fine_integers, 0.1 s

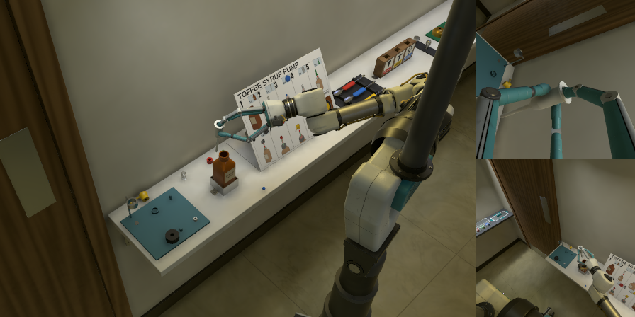R 553 -78 305, 66 72 -22, 67 -42 62, 12, tips 0 -15 199, 3 3 196, -16 10 199. Base. Camera -192 815 1410, 41 -55 -73, -79 -61 1
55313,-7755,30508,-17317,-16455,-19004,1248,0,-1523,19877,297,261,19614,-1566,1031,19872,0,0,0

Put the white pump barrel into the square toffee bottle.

56417,-11500,30754,-17343,-14585,-18486,46,-100,276,19270,655,240,19783,23,-1077,18971,-2,-5,-1
